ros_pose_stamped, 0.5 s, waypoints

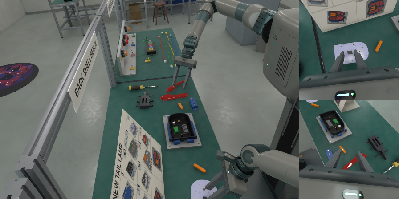R 508 -286 973, 36 46 -81, 79 -62 0, 62. L 499 377 918, 46 -9 -88, -18 -98 0, 40. Base. Camera 671 804 1705, 2 -80 -60, -99 5 -10
right_pose: {position: {x: 0.5077, y: -0.2864, z: 0.9728}, orientation: {x: -0.855, y: -0.416, z: -0.277, w: 0.135}}
right_gripper: {position: 0.0617}
left_pose: {position: {x: 0.4987, y: 0.3769, z: 0.9179}, orientation: {x: 0.966, y: -0.086, z: 0.242, w: 0.023}}
left_gripper: {position: 0.0402}
base: {forward: 0.0000, left: 0.0000, turn_left: 0.000}

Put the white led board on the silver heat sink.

right_pose: {position: {x: 0.5079, y: -0.2866, z: 0.9728}, orientation: {x: -0.855, y: -0.416, z: -0.277, w: 0.135}}
left_pose: {position: {x: 0.5108, y: 0.3709, z: 0.8717}, orientation: {x: 0.966, y: -0.083, z: 0.244, w: 0.018}}
base: {forward: -0.0002, left: 0.0001, turn_left: 0.000}
